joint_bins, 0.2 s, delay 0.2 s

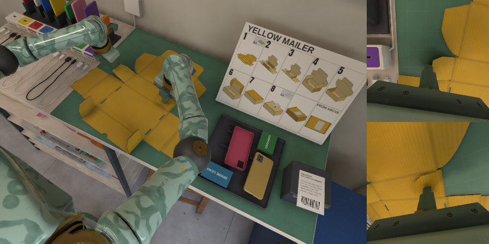R joints 89 12 -73 59 110 -101 80, 641 -48 20, 3 23 -97, -9 -97 -23, 0. L joints 83 31 -63 79 92 -108 67, 663 213 36, 28 1 -96, -13 -99 -5, 0. Torso joints 206. Base. Camera 171 -353 747, 49 23 -84, 51 -85 7

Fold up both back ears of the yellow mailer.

128 128 128 128 128 128 128 0 137 118 124 120 141 115 139 0 128 128 128 128
